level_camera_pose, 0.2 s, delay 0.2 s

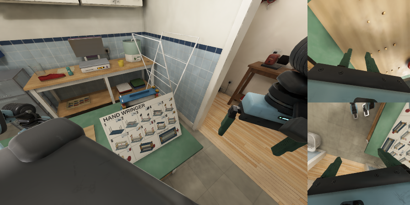R 247 247 144, 0 100 0, -89 0 46, 110. L -573 517 309, 0 100 -2, -19 -2 -98, 40. Base. Head 27 40. Camera 1440, 0 64 77, 100 0 0
R562562286500600500411500546110 L357629327500600498481498402040 B500500500 E500500

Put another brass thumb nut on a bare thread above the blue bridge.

L334635317500600498489498401040
